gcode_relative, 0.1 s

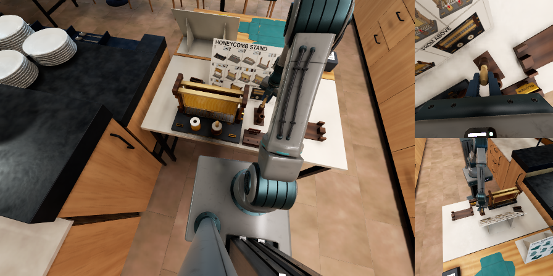R 553 -80 920, 0 0 -100, -53 -85 0, 17. Base. Head 8 66. Camera -17 158 1599, 40 6 -91, 14 -99 0

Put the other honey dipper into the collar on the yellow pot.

G91 G1 X0.2 Y-0.1 Z8.8 A0.0 B0.0 C0.0 S9.7
